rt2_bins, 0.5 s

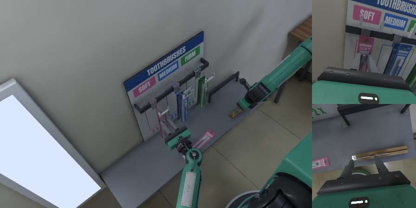R 519 -226 92, 38 -1 -92, -1 -100 0, 64. L 622 194 262, 99 -8 12, -8 -100 0, 22. Base. Camera 96 508 1217, 53 -29 -80, -61 -78 -13

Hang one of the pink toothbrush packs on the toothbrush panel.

0 128 128 128 128 128 128 107 145 128 125 128 128 128 209 128 128 128
